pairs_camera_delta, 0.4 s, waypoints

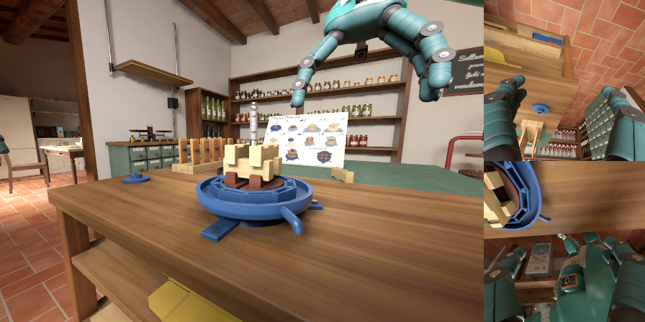R 139 -86 217, -19 96 -19, 85 7 -52, 120, tips 0 -69 145, 12 67 147, -12 68 147. L -527 -26 348, 10 90 42, -95 -4 32, 119, tips 0 68 145, 12 -68 147, -12 -68 147. Base. Head -14 8. Camera 149, 0 -99 -14

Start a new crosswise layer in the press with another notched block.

R: position x=+0 y=+0 z=-1 rotation rx=+0.1 ry=+0.0 rz=+0.0 grip=+1 thumb thumb_x=+0 thumb_y=+0 thumb_z=+0 index index_x=+0 index_y=+0 index_z=+0 middle middle_x=+0 middle_y=+0 middle_z=+0 | L: position x=+1 y=-1 z=-1 rotation rx=+0.1 ry=+0.1 rz=-0.1 thumb thumb_x=+0 thumb_y=+0 thumb_z=+0 index index_x=+0 index_y=+0 index_z=+0 middle middle_x=+0 middle_y=+0 middle_z=+0 | base forward=+34 left=+44 turn_left=+9.1
